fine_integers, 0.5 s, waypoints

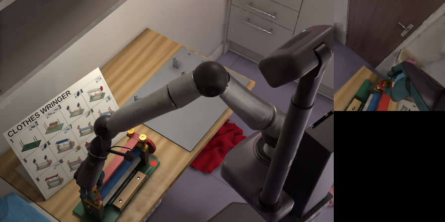R 312 550 190, 0 0 -100, -33 94 -1, 16, tips 15 31 123, 23 61 125, 5 63 126, -10 43 55, -22 42 51. Base. Camera -411 837 1534, 49 -39 -78, -62 -78 0
31236,54964,18995,-5218,30944,-74,1616,1507,3082,12345,2345,6131,12503,526,6265,12554,-996,4350,5521,-2190,4197,5054,0,0,0

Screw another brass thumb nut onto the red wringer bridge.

31206,54898,19106,-5210,30917,-43,97,1639,5382,11497,2197,5215,12202,516,4783,11922,-1007,4365,5498,-2218,4189,5107,6,-3,0
